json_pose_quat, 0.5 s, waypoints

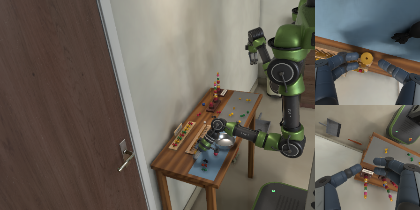R 421 -488 1028, 0 0 -100, -51 86 0, 24, tips 0 -21 129, 12 20 130, -12 20 131. L 498 273 814, 60 -9 -79, -8 98 -17, 39, tips 0 31 129, 12 -26 131, -12 -26 130. Base. Camera -116 1335 1880, 52 -68 -51, -83 -53 -15
{"right": {"position": [0.421, -0.488, 1.028], "rotation": [0.001, -0.263, 0.965, 0.002], "gripper": 0.024, "thumb": [0.000, -0.021, 0.129], "index": [0.012, 0.020, 0.130], "middle": [-0.012, 0.020, 0.131]}, "left": {"position": [0.498, 0.273, 0.814], "rotation": [0.314, -0.063, 0.945, -0.069], "gripper": 0.039, "thumb": [0.000, 0.031, 0.129], "index": [0.012, -0.026, 0.131], "middle": [-0.012, -0.026, 0.130]}, "base": [0.000, 0.000, 0.000]}

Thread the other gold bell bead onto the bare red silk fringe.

{"right": {"index": [0.012, 0.020, 0.131]}, "left": {"position": [0.492, 0.273, 0.825], "rotation": [0.015, 0.041, 0.997, -0.060], "gripper": 0.036, "thumb": [0.000, 0.027, 0.130]}}
